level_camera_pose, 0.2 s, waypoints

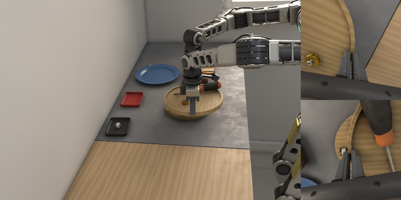R 135 726 1374, 1 100 0, -9 0 -100, 6. L 108 724 1144, -1 100 0, -10 0 -100, 6. Base. Camera 1686, -4 50 86, 100 7 0
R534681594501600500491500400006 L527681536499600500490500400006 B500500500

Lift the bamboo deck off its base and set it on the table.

R539683571500600499490499401000 L533683514500600500490500401000
